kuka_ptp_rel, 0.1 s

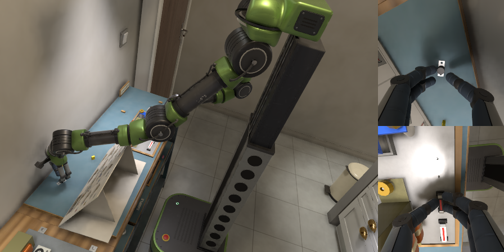R joints -39 -16 100 -30 -52 -129, 367 -43 49, 3 4 -100, -100 -1 -3, 5, tips 0 -12 146, 12 10 146, -12 10 147. L joints 21 30 46 31 -54 120, 634 400 60, -8 4 -100, 90 -42 -9, 17, tips 0 17 145, 12 -16 147, -12 -16 147. Torso joints 832. Base. Camera 132 1035 1021, 6 -78 -62, -95 -24 21

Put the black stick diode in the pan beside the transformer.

R: PTP_REL {A1 0.16, A2 -0.07, A3 0.11, A4 0.10, A5 0.04, A6 -0.20}
R: GRIP(0.1)
